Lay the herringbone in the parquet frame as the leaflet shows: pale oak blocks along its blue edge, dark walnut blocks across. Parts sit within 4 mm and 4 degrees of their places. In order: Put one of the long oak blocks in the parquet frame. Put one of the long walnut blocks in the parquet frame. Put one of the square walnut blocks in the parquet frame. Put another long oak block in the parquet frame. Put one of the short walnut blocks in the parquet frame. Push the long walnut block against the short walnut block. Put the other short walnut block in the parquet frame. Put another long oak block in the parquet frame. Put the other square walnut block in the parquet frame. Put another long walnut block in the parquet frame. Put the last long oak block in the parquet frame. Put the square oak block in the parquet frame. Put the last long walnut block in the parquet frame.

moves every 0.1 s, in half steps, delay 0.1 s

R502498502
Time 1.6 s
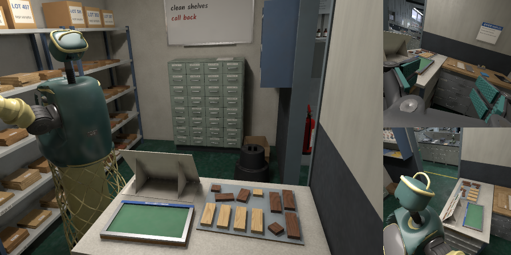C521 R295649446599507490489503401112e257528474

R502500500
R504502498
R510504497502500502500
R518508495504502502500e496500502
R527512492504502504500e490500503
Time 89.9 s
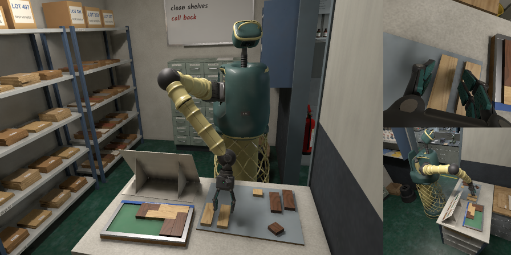C521 R530695497488590458404500527064e472556574

R500498500
hold
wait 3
R498500500
hold
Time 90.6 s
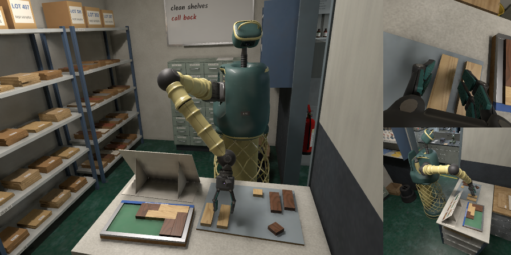C521 R530695497488590458404500527064e472556574

hold
hold
R502506502
R502514504
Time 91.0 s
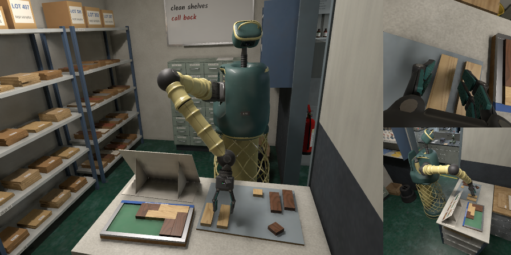C521 R530695497488590458404500527064e472556574

R502520504
R502522502
R502522500
R502518500
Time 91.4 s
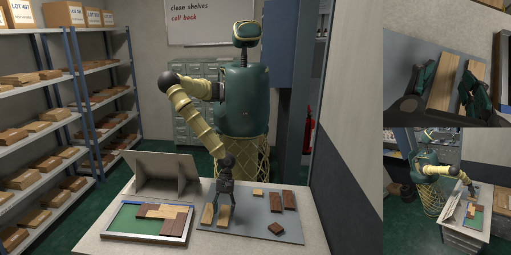C521 R530700498488590458404500527064e472559573

R500510500
R500504500
hold
hold
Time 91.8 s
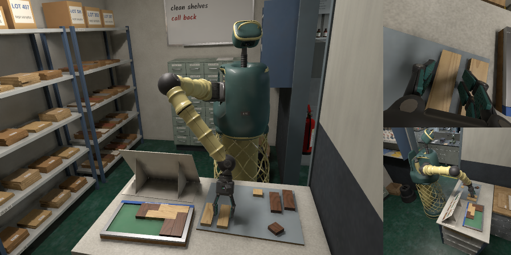C521 R530702498488590458404500527064e472561572

R502500502500500500475
hold
R500498500
hold
hold
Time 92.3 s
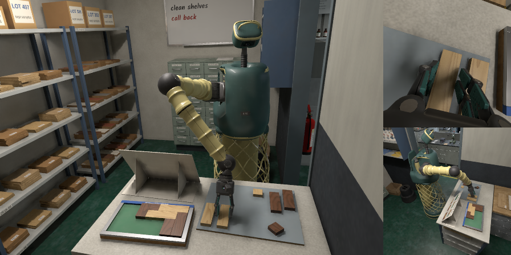C521 R530702498488590458404500527049e472561572

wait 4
R502498500
hold
hold
hold
R500484502
R498464502
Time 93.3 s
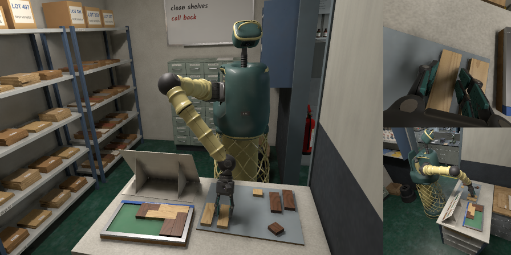C521 R530702498488590458404500527049e473561572

R488438499
R472420498500504500500
R446420498500518500500
R420434496500534500500
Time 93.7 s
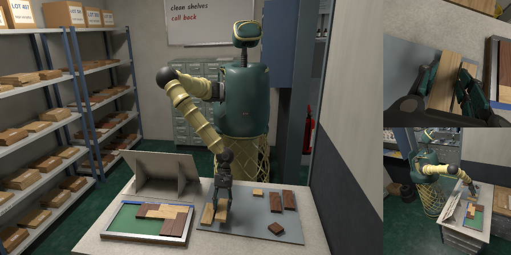C521 R527689497488590458404500528049e469553577

R402458492500546500500
R394480492500554500500
R392494492502556502500
R390500493502556502500
